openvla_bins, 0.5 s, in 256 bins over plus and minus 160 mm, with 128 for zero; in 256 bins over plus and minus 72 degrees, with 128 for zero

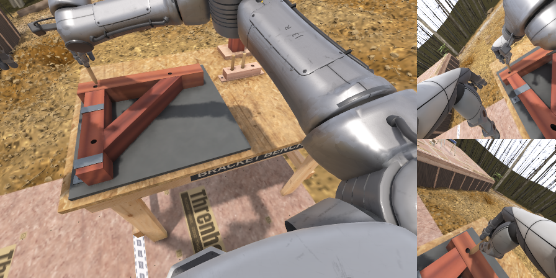R -393 -247 582, -10 53 84, -68 -65 33, 5, tips 17 38 134, 25 58 136, 6 60 135, -11 54 131. L -436 -129 387, 0 62 78, 40 72 -57, 104, tips 9 10 133, 25 -112 135, 7 -113 135, -11 -113 131. Base. Head -23 52. Camera 482, 0 -62 -79

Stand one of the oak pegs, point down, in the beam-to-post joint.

120 133 129 128 128 128 0 127 125 129 129 129 129 128 127 127 128 128 128 128 128 128 128 128 128 255 128 128 128 128 128 128 128 128 128 128 128 128 128 128 128 128 128
